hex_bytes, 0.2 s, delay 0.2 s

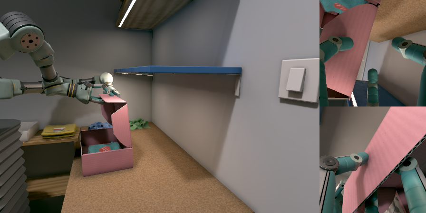R -230 124 924, 89 25 37, -23 97 -9, 1, tips 0 -15 144, 5 0 140, -6 0 140. L -241 199 1078, 40 62 -68, 40 54 74, 65, tips 0 40 146, 35 -21 146, -35 -21 147. Base. Camera 385, 0 17 99, 100 -1 0

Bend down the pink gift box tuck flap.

8058027FD800800800FD18008008008008008008008008008008008008008008008B5800800800800800800800800800800800800
